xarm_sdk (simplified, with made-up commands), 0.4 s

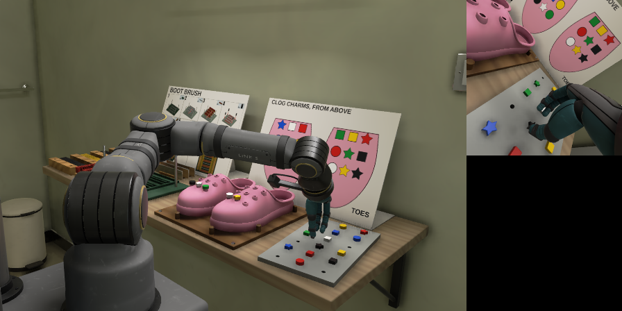R 522 -71 40, -1 0 -100, 98 20 -1, 25, tips 13 21 105, 20 58 105, 5 58 105. Base. Camera -238 -530 420, 71 67 -24, 69 -72 3
arm.set_servo_cartesian([522.5, -71.0, 40.2, -179.6, 0.0, 101.7])
arm.set_gripper_position(259)
arm.move_thumb(12.8, 20.6, 104.6)
arm.move_index(20.0, 57.9, 105.5)
arm.move_middle(5.4, 57.6, 105.2)
base.move(0.0, 0.0, 0.0)

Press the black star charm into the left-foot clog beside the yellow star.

arm.set_servo_cartesian([524.3, -81.1, 11.4, -179.7, 0.1, 102.4])
arm.set_gripper_position(254)
arm.move_thumb(12.9, 20.7, 104.6)
arm.move_index(19.9, 57.3, 105.7)
arm.move_middle(5.4, 57.8, 105.2)
base.move(0.0, -0.1, 0.0)
